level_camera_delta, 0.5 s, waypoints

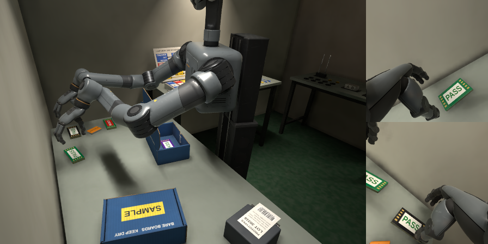R -589 531 1066, -1 100 1, -83 0 -55, 73, tips 17 2 123, 28 91 124, 6 92 124, -17 92 121. L -466 511 832, 2 100 -1, 78 -1 63, 74, tips 17 -2 124, 28 -92 124, 6 -92 125, -17 -92 121. Base. Camera 644, 1 46 89, 100 -3 0

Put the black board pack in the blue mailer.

R500500500500500500501t500500500i500500500m500500500r500500500 L462518535500493501500t500500500i500500500m500500500r500500500
